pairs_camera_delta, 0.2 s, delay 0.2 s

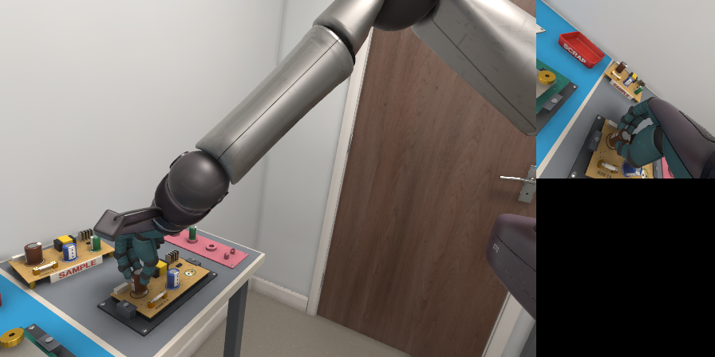R -221 163 456, -15 93 35, -83 -31 46, 16, tips 15 31 123, 24 61 125, 5 62 124, -10 43 56, -22 42 51. Camera 358, 12 -96 -26

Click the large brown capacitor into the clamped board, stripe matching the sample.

position x=+0 y=+8 z=+2 rotation rx=-0.2 ry=-0.3 rz=+1.0 grip=-15 thumb thumb_x=+3 thumb_y=+26 thumb_z=-10 index index_x=-3 index_y=-14 index_z=-5 middle middle_x=+0 middle_y=-13 middle_z=-6 ring ring_x=+0 ring_y=+0 ring_z=+0 little little_x=+1 little_y=-1 little_z=+1
